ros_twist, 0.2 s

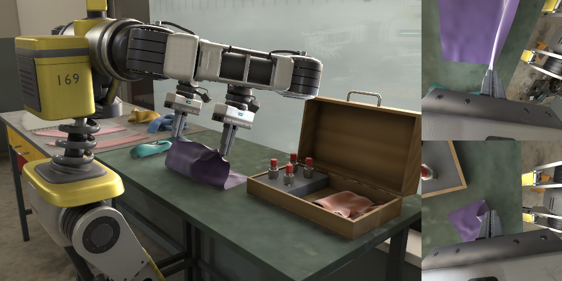R 335 -94 872, -35 -2 -94, -94 -2 35, 2. L 331 142 872, -34 -1 -94, -94 -1 34, 2. Base. Camera -343 -896 1207, 59 76 -28, 78 -62 -1

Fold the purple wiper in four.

right_twist: {linear: {x: 0.082, y: 0.004, z: -0.018}, angular: {x: 0.00, y: 0.05, z: 0.00}}
right_gripper: {position: 0.000}
left_twist: {linear: {x: 0.080, y: 0.001, z: -0.020}, angular: {x: 0.00, y: 0.05, z: 0.02}}
left_gripper: {position: 0.000}
cmd_vel: {linear: {x: 0.000, y: 0.000}, angular: {z: 0.00}}
